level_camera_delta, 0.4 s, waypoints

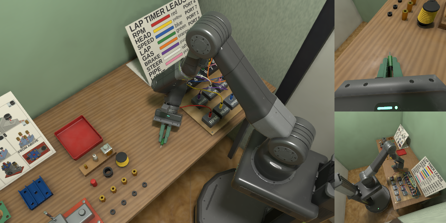R -5 1027 548, -22 68 -70, -95 0 30, 11. Base. Camera 1042, 1 83 56, 100 -1 0

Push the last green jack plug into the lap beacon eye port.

R499468499504499507489 B500500500
